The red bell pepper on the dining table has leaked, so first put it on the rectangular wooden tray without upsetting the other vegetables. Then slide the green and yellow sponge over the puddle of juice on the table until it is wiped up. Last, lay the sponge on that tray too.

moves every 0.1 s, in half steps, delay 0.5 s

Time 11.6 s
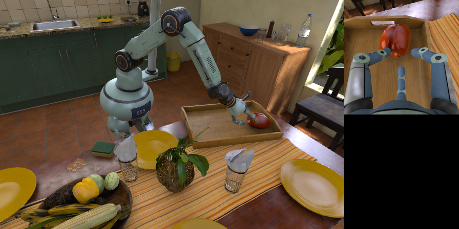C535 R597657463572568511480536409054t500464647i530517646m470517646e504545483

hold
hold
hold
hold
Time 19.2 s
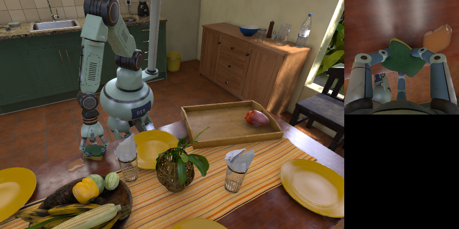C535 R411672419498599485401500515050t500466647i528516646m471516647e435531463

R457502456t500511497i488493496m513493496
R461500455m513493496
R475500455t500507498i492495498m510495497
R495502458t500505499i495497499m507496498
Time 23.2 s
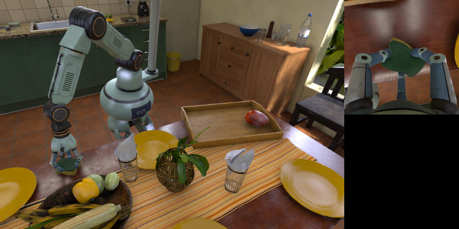C535 R390672401497599485401500515047t500468646i528515646m473515646e423542455

R545502544m503497499
R545502544t500503499i495497499
R543502542i495497499
R537502538m503497499
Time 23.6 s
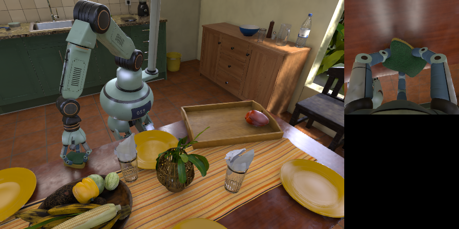C535 R398672410497599484401499515051t500468647i530517647m472517647e427537459

R529504529t500505499i493496499m505496499
R517502516t500507498i490494497m508494498
Rt500509498i488493497m510493497
hold
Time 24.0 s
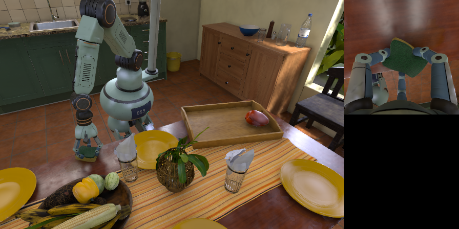C535 R408672421497599484401499515054t500466647i532518647m470518647e433531463

Rt500507498i490494497
Rt500504499i493496498m505496499
R502498499t500503499i495496499m504497499
R507482502500498500500t500502499i496497499m503497499
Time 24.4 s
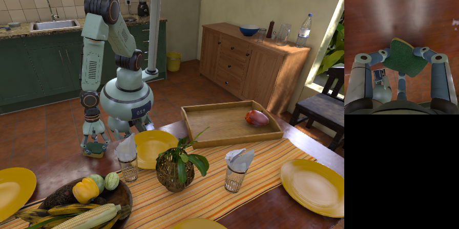C535 R412672425497599484401499515053t500467647i531518647m471518647e436530464

R518464504
R539448508498496499500t500503499m504497499
R561442512495492497500t500505499i494497499m506496499
R577444516495490497500t500508498i491495497m509494497
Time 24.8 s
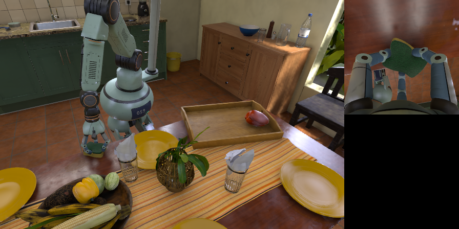C535 R412672425497599485401499515050t500468647i529517647m472517647e436530464

R588452518495490497500t500509498i489494497m511494497
R593460516496490495500i490494497
R595466515496490495500t500507499i492495498m508495498
R595470515495490495500t500505499i495497498m506496498
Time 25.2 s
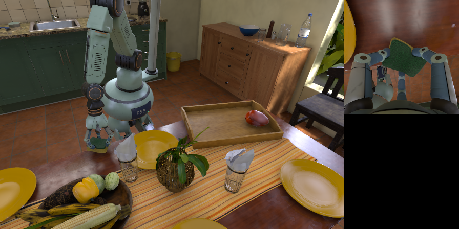C535 R419663426498599483401500513054t500466647i530517647m470518647e440525471

R598472517495490495500t500503499i496497499m505497499
R598474517496490495500i496498499m504497499
R600476516496490495500t500503499i496498499
R602478518496490495500t500503499i496498499m504497499
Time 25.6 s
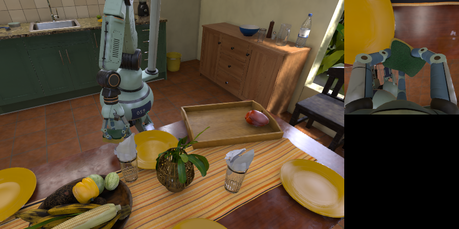C535 R439653430501598479400502505049t500468647i528516647m472517647e449517485

R603480520496490495500i497498499
R601482522495488495500m504498499
R603486522497488497500t500505499i495497499m505497498
R604490525499490498500t500507499i492495498m508495498
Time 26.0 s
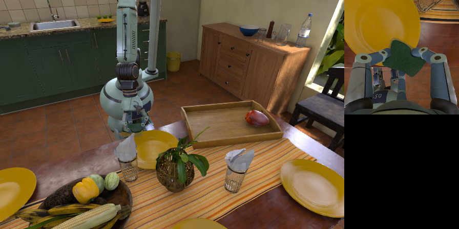C535 R463646434506597476400505496052t500466647i529517647m470517647e456513498

R603494528502490501500t500508498i490494497m510494497
R603498530505490503500t500509498i489494497m511493497
R602504530507490502500t500507498i491495497m509494497
R600508533507490502500t500505499i494496499m507496498
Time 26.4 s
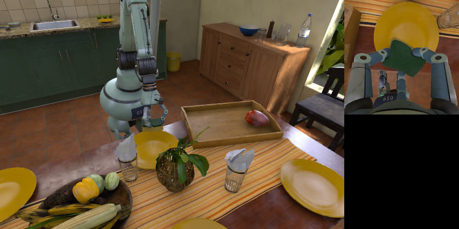C535 R482643438509596473401506489055t500465647i531518647m469518647e458511502

R599514535505490503500t500504499i496497499m505497499
R597518538505490503500t500503499i497498499m504497499
R595522536505490503500t500503499m504497499
R591530535505490503500t500503499i496498499m504497499
